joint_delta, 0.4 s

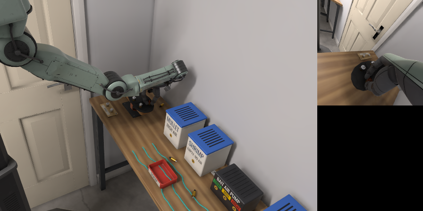R joints 20 46 49 34 -114 -114, 657 -111 118, 0 1 -100, -22 98 1, 7, tips 19 43 148, 31 67 149, 7 71 149, -14 52 67. Torso joints 749. Base. Camera -297 -788 1014, 66 43 -62, 60 -79 9

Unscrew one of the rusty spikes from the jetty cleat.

R505484531515514557502t500499500i500501500m501501500r500500500 B500500500
